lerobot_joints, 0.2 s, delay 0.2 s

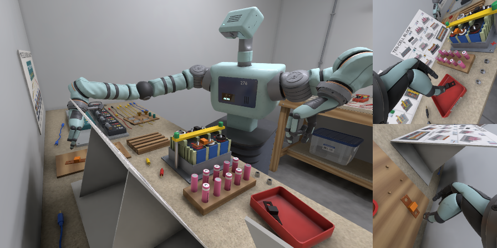R joints 71 46 -27 45 102 -79 -44, 709 -330 85, 28 -16 -95, 50 87 0, 23, tips 12 15 104, 12 64 106, 6 36 62. L joints 60 110 -45 124 130 -56 6, 422 306 186, 0 0 -100, -75 67 0, 14, tips 13 -21 105, 13 -58 106, 6 -36 62. Torso joints 219. Base. Camera 936 343 378, -75 -57 -34, -61 79 2
{"right_j1.pos": 70.8, "right_j2.pos": 46.1, "right_j3.pos": -27.5, "right_j4.pos": 45.4, "right_j5.pos": 101.8, "right_j6.pos": -79.3, "right_j7.pos": -43.6, "right_grip.pos": 29, "right_thumb_x.pos": 12.5, "right_thumb_y.pos": 14.5, "right_thumb_z.pos": 104.4, "right_index_x.pos": 12.5, "right_index_y.pos": 64.0, "right_index_z.pos": 105.7, "right_middle_x.pos": 5.6, "right_middle_y.pos": 36.3, "right_middle_z.pos": 62.4, "left_j1.pos": 60.5, "left_j2.pos": 110.4, "left_j3.pos": -45.0, "left_j4.pos": 124.4, "left_j5.pos": 130.0, "left_j6.pos": -56.2, "left_j7.pos": 5.7, "left_grip.pos": 17, "left_thumb_x.pos": 12.9, "left_thumb_y.pos": -20.6, "left_thumb_z.pos": 104.8, "left_index_x.pos": 12.6, "left_index_y.pos": -58.0, "left_index_z.pos": 105.7, "left_middle_x.pos": 5.7, "left_middle_y.pos": -36.2, "left_middle_z.pos": 62.3, "t1.pos": 218.8, "forward.pos": 0.0, "left.pos": 0.0, "turn_left.pos": 0.0}

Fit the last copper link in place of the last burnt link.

{"right_j1.pos": 69.4, "right_j2.pos": 45.1, "right_j3.pos": -27.3, "right_j4.pos": 44.5, "right_j5.pos": 100.8, "right_j6.pos": -77.2, "right_j7.pos": -45.7, "right_grip.pos": 29, "right_thumb_x.pos": 12.6, "right_thumb_y.pos": 14.3, "right_thumb_z.pos": 104.4, "right_index_x.pos": 12.5, "right_index_y.pos": 64.1, "right_index_z.pos": 105.7, "right_middle_x.pos": 5.6, "right_middle_y.pos": 36.3, "right_middle_z.pos": 62.4, "left_j1.pos": 60.5, "left_j2.pos": 110.3, "left_j3.pos": -45.0, "left_j4.pos": 124.4, "left_j5.pos": 130.0, "left_j6.pos": -56.3, "left_j7.pos": 5.7, "left_grip.pos": 18, "left_thumb_x.pos": 13.1, "left_thumb_y.pos": -20.4, "left_thumb_z.pos": 105.0, "left_index_x.pos": 13.2, "left_index_y.pos": -58.5, "left_index_z.pos": 105.7, "left_middle_x.pos": 5.6, "left_middle_y.pos": -36.2, "left_middle_z.pos": 62.4, "t1.pos": 218.8, "forward.pos": 0.0, "left.pos": -0.1, "turn_left.pos": 0.0}
